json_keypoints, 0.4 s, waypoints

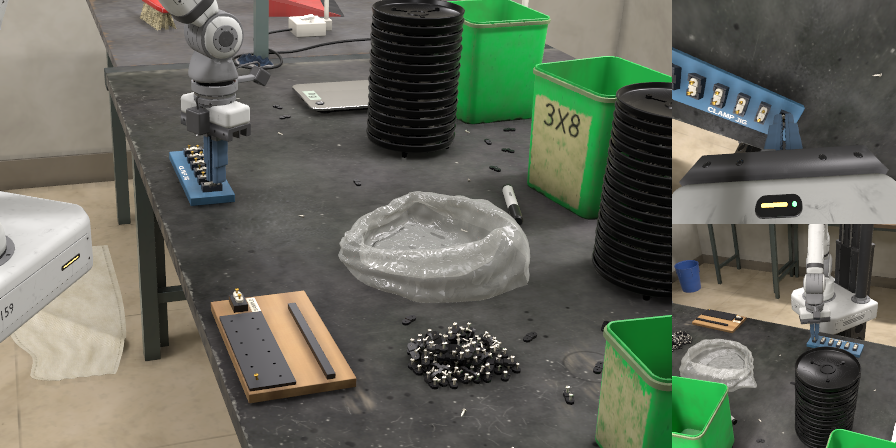R 310 322 803, 0 0 -100, 91 -42 0, 4. Camera 919 -1003 1385, -27 87 -42, 95 31 3
{"arm": {"points": [309.9, 322.6, 922.7, 298.7, 327.4, 802.7, 320.4, 317.4, 802.7]}}

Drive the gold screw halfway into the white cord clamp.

{"arm": {"points": [309.3, 323.5, 922.5, 291.1, 331.2, 802.6, 326.4, 315.0, 802.5]}}
